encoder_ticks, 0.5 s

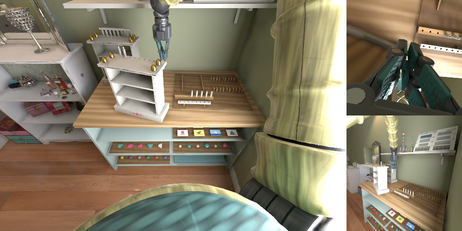R joints 143 23 19 85 -32 -68 51, 822 -297 290, -2 -1 -100, -56 -83 2, 4. Torso joints 516. Base. Camera 123 -34 614, 63 -29 -73, -42 -91 0
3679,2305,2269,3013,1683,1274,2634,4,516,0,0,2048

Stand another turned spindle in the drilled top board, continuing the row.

3678,2219,2314,2902,1750,1182,2703,0,515,0,0,2048
